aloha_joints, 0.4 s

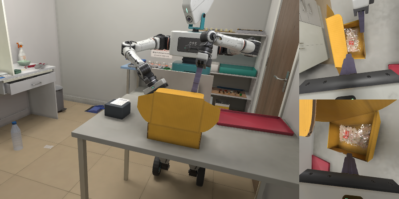R joints 82 33 -98 75 116 -47 -148, 575 -48 99, 12 61 -78, -1 -79 -62, 0. L joints 95 19 -84 72 81 -82 -39, 624 71 248, 33 -11 -94, -94 2 -34, 0. Torso joints 389. Base. Camera 1628 119 531, -91 -24 -33, -28 96 6
[1.664, 0.339, -1.468, 1.264, 1.411, -1.434, -0.675, 0.00, 1.431, 0.567, -1.712, 1.305, 2.033, -0.827, -2.590, 0.00, 0.389, 0.000, 0.000, 0.000]

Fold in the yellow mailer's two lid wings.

[1.595, 0.304, -1.503, 1.165, 1.362, -1.325, -0.729, 0.00, 1.421, 0.557, -1.717, 1.292, 2.032, -0.827, -2.595, 0.00, 0.390, 0.000, 0.000, 0.000]
